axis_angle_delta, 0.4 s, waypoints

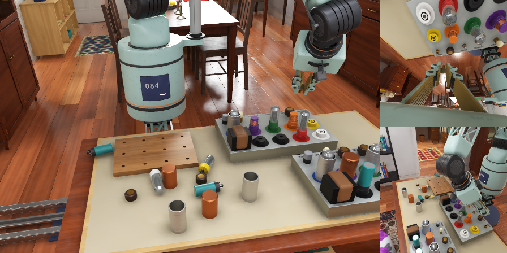R 546 462 166, -59 17 -79, -36 -93 7, 15. Base. Camera 1453 -40 617, -85 12 -52, 16 99 -3

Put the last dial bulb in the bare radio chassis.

position: 0.4 2.8 -3.7; rotation: 0.32 -0.25 0.91 11.6; gripper: 0.8
base: 0.0 0.0 0.0
